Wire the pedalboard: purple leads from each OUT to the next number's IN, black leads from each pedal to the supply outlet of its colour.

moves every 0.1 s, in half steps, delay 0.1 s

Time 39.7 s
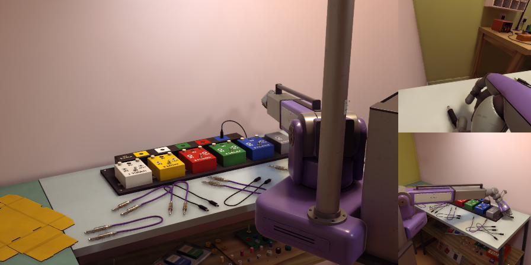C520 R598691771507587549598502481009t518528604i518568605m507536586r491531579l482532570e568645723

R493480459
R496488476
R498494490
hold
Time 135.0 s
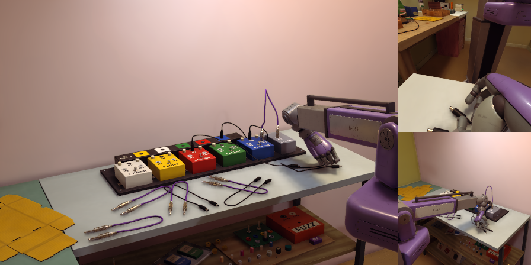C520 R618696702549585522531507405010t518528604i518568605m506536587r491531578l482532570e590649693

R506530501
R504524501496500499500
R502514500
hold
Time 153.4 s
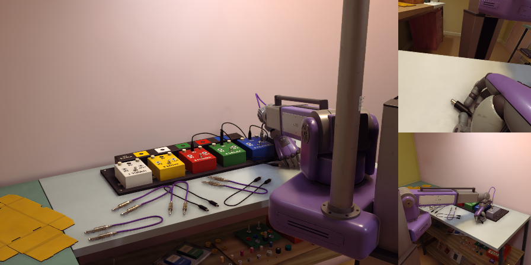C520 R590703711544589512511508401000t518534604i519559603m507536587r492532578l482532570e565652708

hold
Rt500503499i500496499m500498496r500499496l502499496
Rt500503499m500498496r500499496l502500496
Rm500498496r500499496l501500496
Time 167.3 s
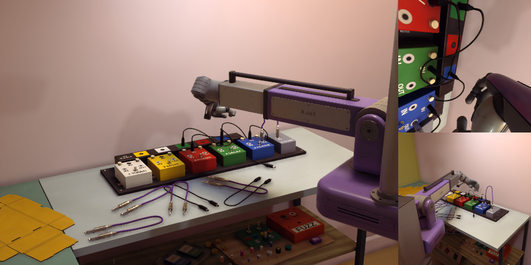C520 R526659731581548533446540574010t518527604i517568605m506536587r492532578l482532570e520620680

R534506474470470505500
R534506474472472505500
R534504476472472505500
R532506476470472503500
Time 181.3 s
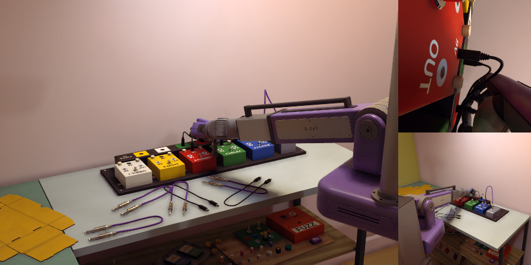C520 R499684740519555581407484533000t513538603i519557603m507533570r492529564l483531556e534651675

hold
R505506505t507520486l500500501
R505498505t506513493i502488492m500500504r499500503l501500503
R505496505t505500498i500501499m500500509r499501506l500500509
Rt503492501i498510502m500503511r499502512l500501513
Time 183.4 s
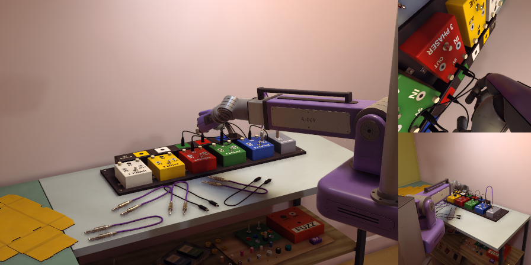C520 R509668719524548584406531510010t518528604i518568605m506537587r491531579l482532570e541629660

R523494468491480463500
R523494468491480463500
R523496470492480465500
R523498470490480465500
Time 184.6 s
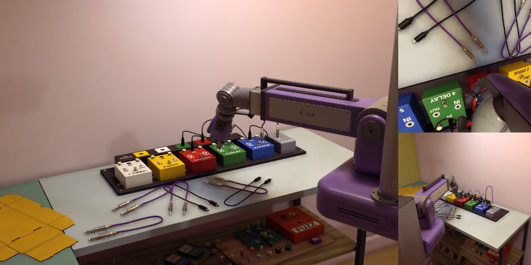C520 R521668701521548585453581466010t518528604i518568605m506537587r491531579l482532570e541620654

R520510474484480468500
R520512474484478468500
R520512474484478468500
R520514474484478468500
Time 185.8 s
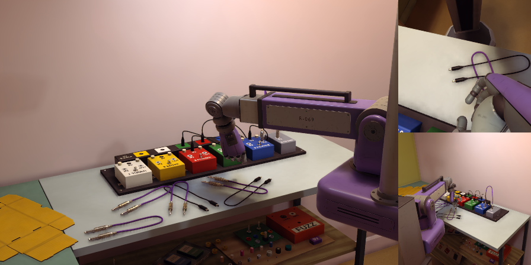C520 R532679685517566574533567433010t518528604i518568605m506537587r491531579l482532570e532627652

R519522478477478474500
R519522478477478474500
R519522478477478476500
R517522479477478476500
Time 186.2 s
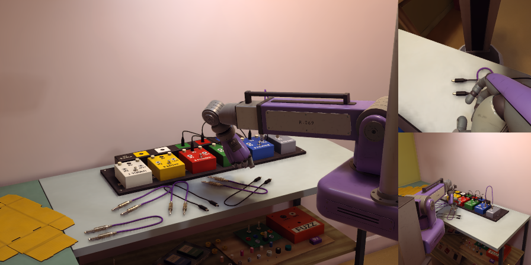C520 R536684680518573566554548431010t518528604i518568605m506537587r491531579l482532570e529633652

R516524477475478476500
R516524477473478476500
R517524479474478478500
R517524481474480478500
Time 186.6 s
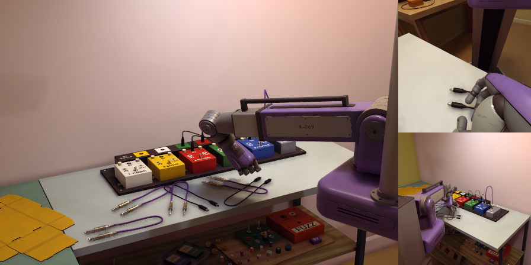C520 R539690675521580555571526435010t518528604i518568605m506537587r491531579l482532570e527639650

R515520483478482481500
R512516486483486487500
R506508491490492492500
R504502497495498497500
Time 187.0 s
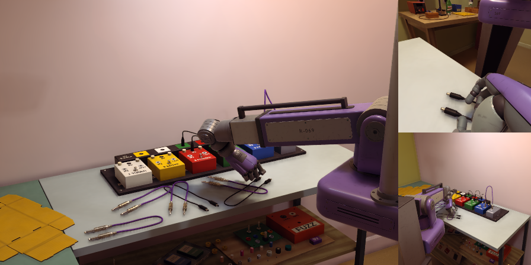C520 R541693672525584548580510440010t518528604i518568605m506537587r491531579l482532570e526644649

hold
hold
hold
R509514515497500496500
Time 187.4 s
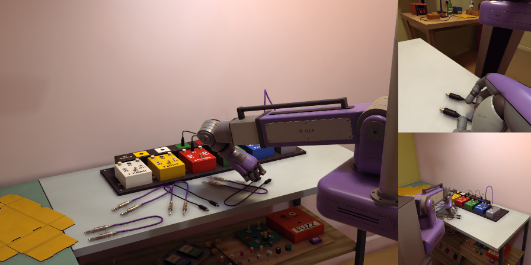C520 R541693672525585547580510440010t518528604i518568605m506537587r491531579l482532570e525644650

R517528525495502493500
R517536527494502491500
R514534520495502493500
R508530511
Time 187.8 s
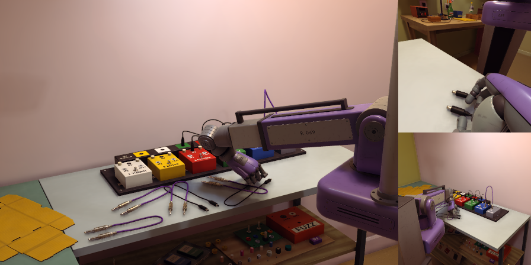C520 R544700676530585544579503439010t518528604i518568605m506537587r491531579l482532570e525651656

R505526505498500498500
R504516501
R503510504t500501500i500498500
Rt500504500i500495500
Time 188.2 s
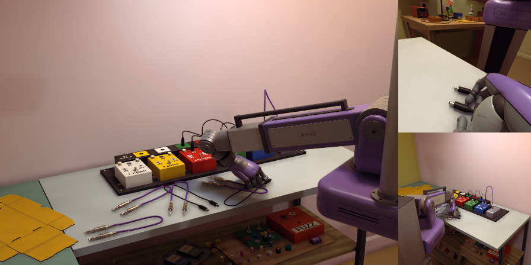C520 R544702676531585542579501439009t518528604i518567605m506537587r491531578l482532570e525654657

hold
Rt500504500i501495500
Ri501495499
Rt500502500i501495499
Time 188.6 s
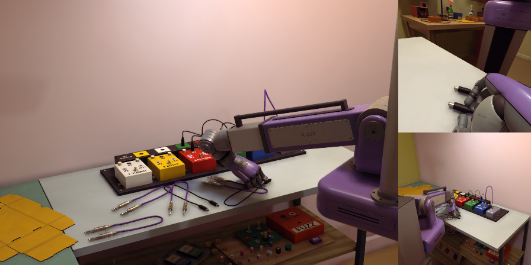C520 R544702676531586541579501439002t518532604i519562605m506537587r491531578l482532570e525654657

Rt500502500i501495499
Rt500503500i501495499
Rt500504500i500495499
Rt500501499i500498499
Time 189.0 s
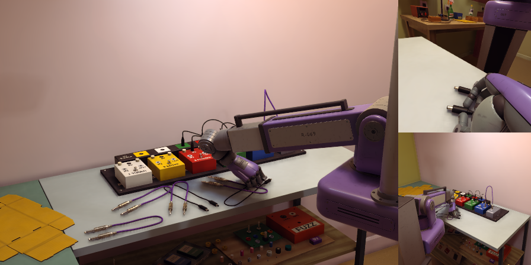C520 R544702676531586541579501439000t517534605i519557604m506537587r491531578l482532570e525654657

Rt500504497i500496497m500499497r500500498l501500499
Rt500505497i501495497m500498496r500499496l502499496
Rm500498496r500499496
Rm501498496r500499496l502499496
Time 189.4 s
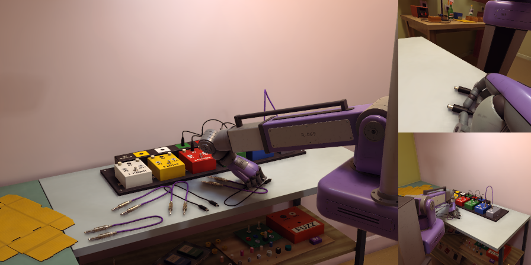C520 R544702676531586541579501439000t518535604i519557604m506535584r491530576l482532567e525654657

Ri501495497m501498496r500499496l501499496
Rm500498496r500499496l501499496
Rt500504497m500499496r501499496
Rm500499496r501499496l500500498
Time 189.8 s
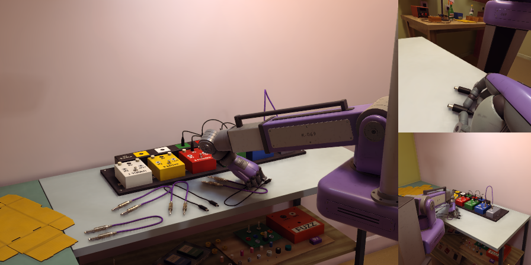C520 R544702676531586542579501439000t518536605i519557603m507533580r491530574l484530563e525654657

R501504504t501508495i502491495m500499496r501499496l500501499
R501498504504500501500t501514491i503486491m500500497r500499496l500501499
R501492504t502517488i504483487m500500497r500499496l500501498
R500486502507502503500t502518488m500500497r500499496l500500498
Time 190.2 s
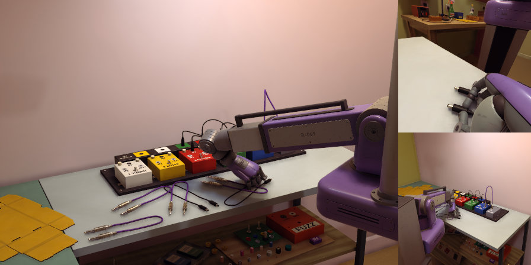C520 R544702677530585543580502440000t518536605i520555603m507533575r491529570l484531560e526653656

R500476500507502505500m500500496r500499496l500500498
R502466498508502509500t502518487i504484488r500500496l500500498
R501462504510504512500m500500497r500500496
R502464514513510514500
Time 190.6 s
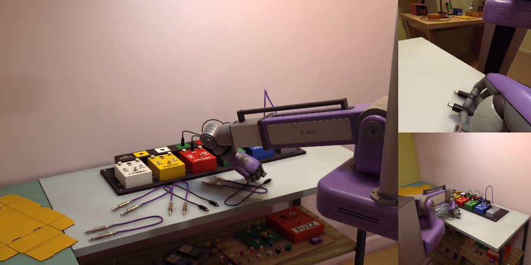C520 R544696677526585547578510438000t518536605i519555603m507533571r492529566l483531557e528647655

R502470524513516518500r500500496
R501474530514520520500
R500476533514522520500
R500476533514522520500
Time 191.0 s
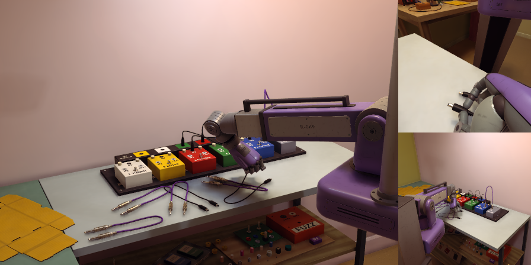C520 R544690683522583551567525431000t518536605i519555603m507533570r492529565l483531556e532639660

R497476531514522520500
R495478531512522520500
R491478528514522520500
R486478523514522520500
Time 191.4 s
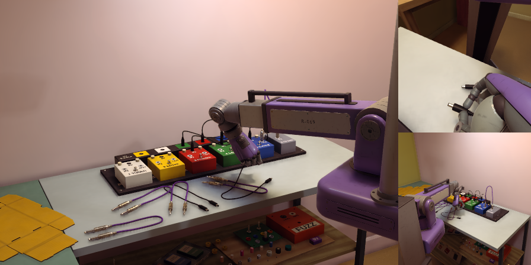C520 R542686689519581555551540424000t518537605i519555603m507533570r492529564l483531556e535633665

R479478518514522520500
R474480513512520520500
R471482507514520520500
R468482502514522522500
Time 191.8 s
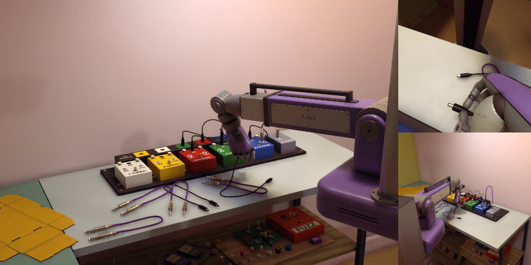C520 R537682692516578560533553422000t518537605i519555603m507533570r492529564l483531556e535627667

R465484498514522522500
R465486496514522520500
R464488494514522520500
R462488492512522520500
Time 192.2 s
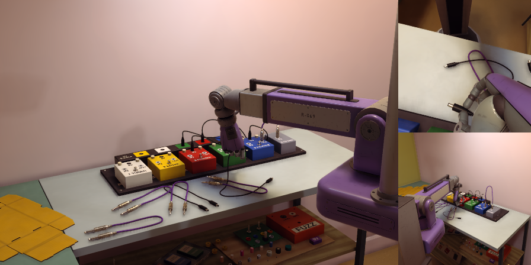C520 R529679691516574565512564424000t518537605i519555603m507533570r492529564l483531556e534624664

R464488490512522522500
R464490490512520522500
R463492488514520520500
R463492486514522520500
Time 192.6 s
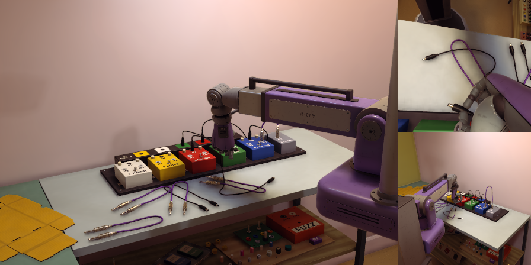C520 R522677690515571568494570429000t518536605i519555603m507533570r492529564l483531556e533622661

R463492486514522520500
R463492486512520522500
R463492488512520522500
R463492488514522522500
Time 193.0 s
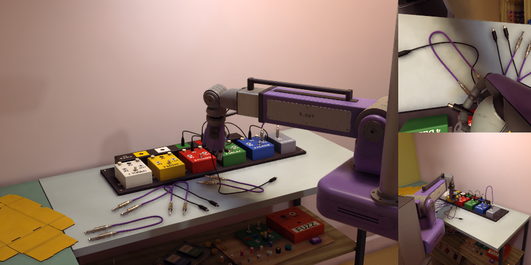C520 R515676687516567572474574438000t518536605i519555603m507533570r492529564l483531556e531621656

R463492488514522520500
R463492488514522520500
R461492489512522520500
R462492491512522520500
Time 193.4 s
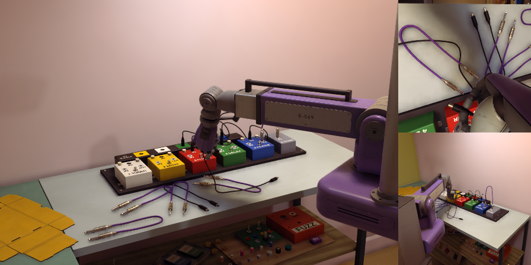C520 R506674685520562576452574452000t518536605i519555603m507533570r492529564l483531556e528621649

R462494491514520520500
R462494492514520522500
R460492493514522522500
R461492497514522522500
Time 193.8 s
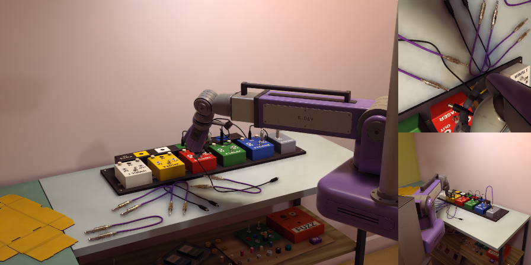C520 R499673683522559578437570465000t518536605i519555603m507533570r492529564l483531556e525622645

R461492499514520520500
R462494501512520520500
R462494503512522520500
R462494505514522520500
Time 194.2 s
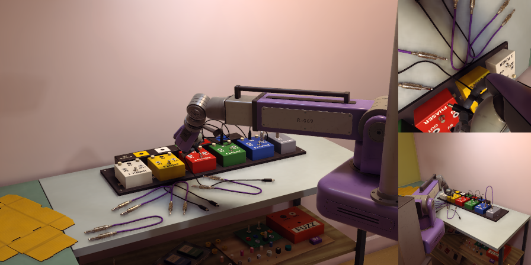C520 R489672683527555579423561484000t518536605i519555603m507533570r492529564l483531556e518624640

R463492509514522520500
R464492513514522522500
R464494516514520522500
R467496520514520520500
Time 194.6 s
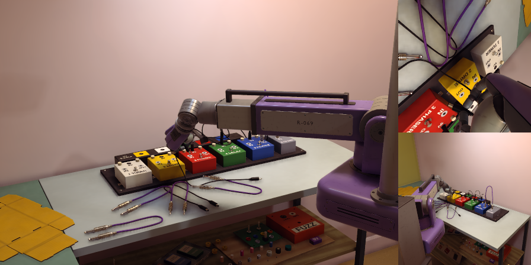C520 R483670685532552579414552501000t518536605i519555603m507533570r492529564l483531556e513626638

R468496524514522520500
R468498526514522520500
R470498526514522520500
R470500528514522520500
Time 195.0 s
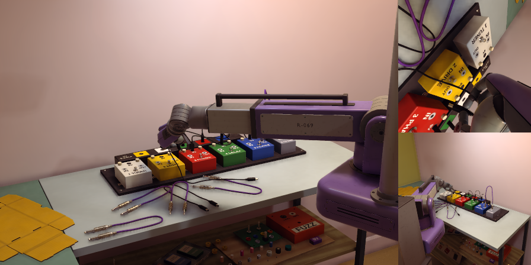C520 R475670690538549579409537521000t518536605i519555603m507533570r492529564l483531556e504630638

R470502528514520520500
R470504528514520520500
R472506527514522522500
R472508527514522522500
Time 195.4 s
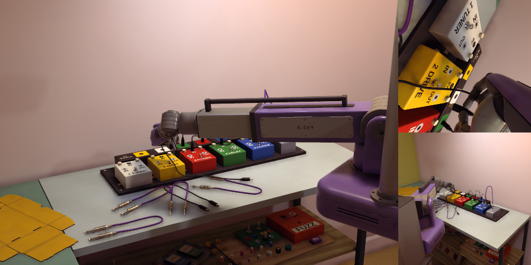C520 R469671695542547577409524535000t518536605i519555603m507533570r492529564l483531556e498634640

R472512527514522520500
R474514525514520520500
R478514522511518518500
R481512518509516515500
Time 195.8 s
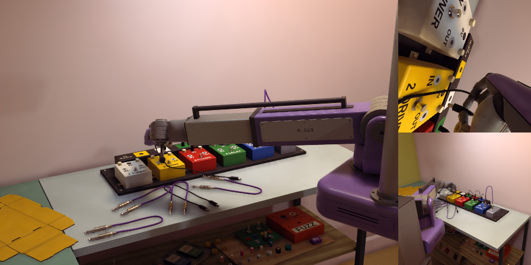C520 R463674701548547574414505551000t518536605i519555603m507533570r492529564l483531556e487642642

R488508512506512511500
hold
hold
hold
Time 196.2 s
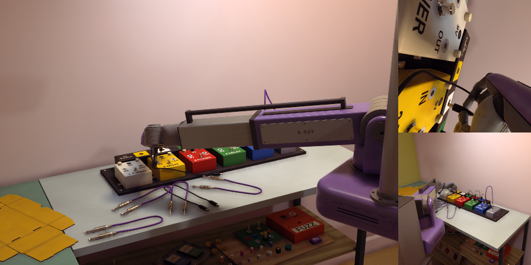C520 R461676702549547573417500556000t518536605i519555603m507533570r492529564l483531556e484644643

hold
hold
R504496501
R505496503
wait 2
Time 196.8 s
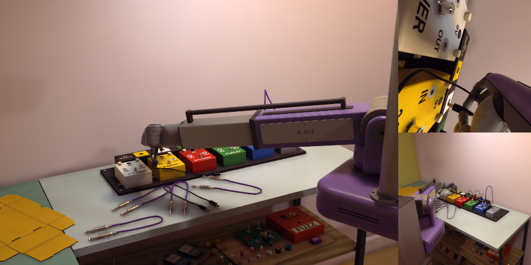C520 R462675702549547573417500556000t518536605i519555603m507533570r492529564l483531556e485644643

hold
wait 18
R502508502498500502500
R503518504494500503500
R503520504
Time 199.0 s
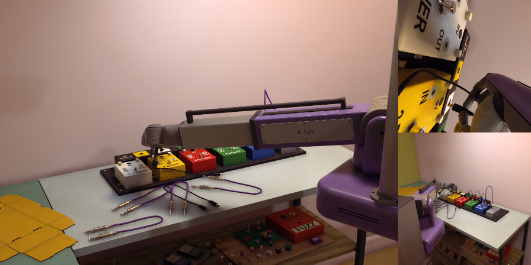C520 R462677703549548573417500556000t518536605i519555603m507533570r492529564l483531556e485644643

R502514502
R502510498
R502508498
R502506498
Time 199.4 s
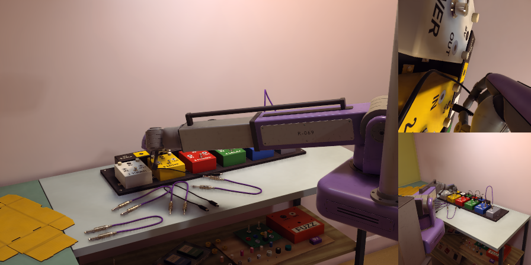C520 R461680703549550572417500556000t518536605i519555603m507533570r492529564l483531556e485647644

hold
hold
hold
hold
hold
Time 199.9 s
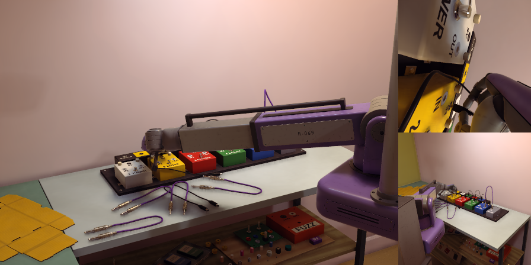C520 R461681702549550572417500556000t518537605i519555603m507533570r492529564l483531556e484647644

hold
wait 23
R502502500
R502508502t503521484i505481484
R504512501t503522483
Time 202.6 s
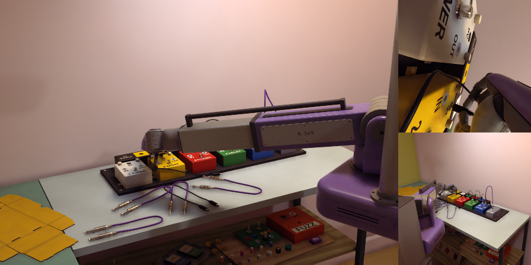C520 R461681702549550572417500556000t517537605i519555603m507533570r492529564l483531556e484648644

R505516503i505480483
R505518503
R505516505
R505516505
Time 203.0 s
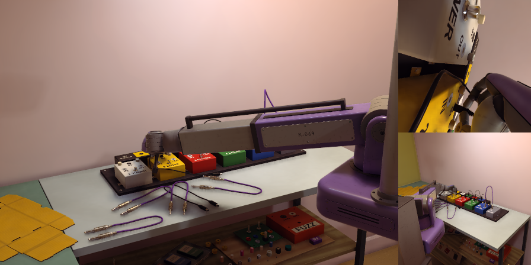C520 R461682702548549572417500556000t516537605i519556603m507533570r492529564l483531556e484649644

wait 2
R505506505t504520486i504482486m500500501r500501500l500500502
R505498505t503510493i502493494m500502505r500501504l500501504
R505496505500500500500t501496498i499506500m500500511r500501506l500501511
R505496503t501491499i498512502m500502510r499502511l500500509
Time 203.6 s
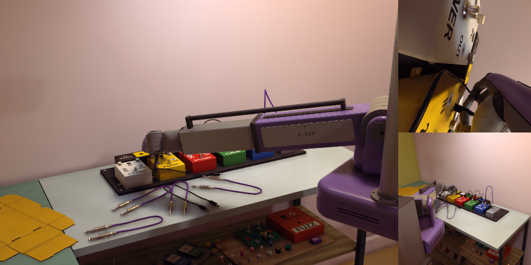C520 R461682702548550572417500556000t517537605i520556603m507533571r492529566l483531557e485649644

Rt499490500i497513503m499503509
R502496502t500492501i497511503m499503508r500501506l500500503
Rt500497501i499505501m500501505l500501502
R500494498t501500500m500501503l500501504
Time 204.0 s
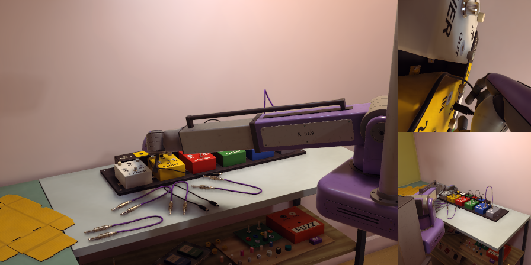C520 R462682703548550572417500556010t517527604i517568605m506536583r491531577l482531566e485649644

R493484485t500501500m500501502
R485470472i500499500
R489452470497504505500
R501438482494508511500i500498500
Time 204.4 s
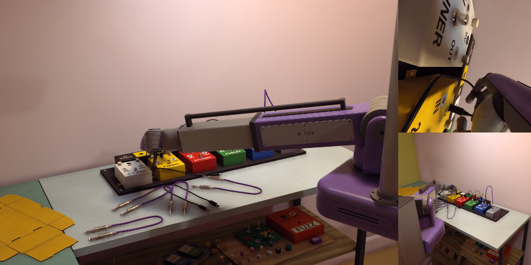C520 R459678699548550572417500556011t517527604i517570606m506537587r492531578l482532570e483644641

R527436503491512520500m500500499
R551440523489518528500
R563450536486520533500
R564458537486520533500
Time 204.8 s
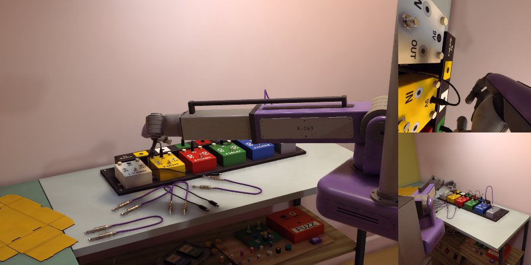C520 R464668699547560565422493562010t517528604i517568606m506537587r492531578l482532570e487634643

R563468536485520531500
R563474534485520531500
R554482529488518526500
R543488523491514520500
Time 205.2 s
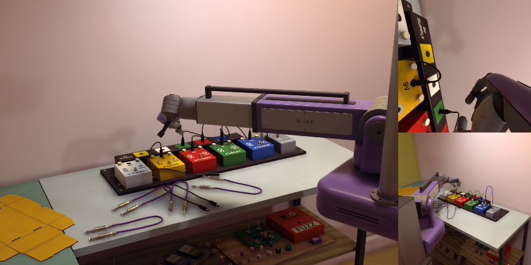C520 R476662706539576551434484574010t517528604i517568606m506537586r492531578l482532570e500625651

R525494514496508511500
hold
hold
hold
